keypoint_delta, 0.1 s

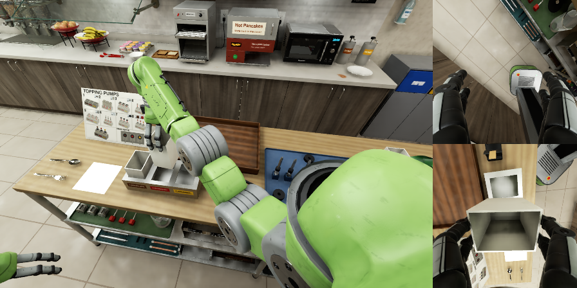R -205 499 538, 1 100 -1, -24 -1 -97, 104, tips 18 -60 148, 18 60 148, -18 60 148, -18 -60 148. L -510 614 93, 0 100 0, 82 0 57, 126, tips 18 74 147, 18 -74 147, -18 -74 147, -18 74 147. Base. Head -35 45. Camera 803, 0 71 71, 100 0 0

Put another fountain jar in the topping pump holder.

R469541495483499490508500515t500524501i500463500m500462500r500537500 L500500500 B500500500
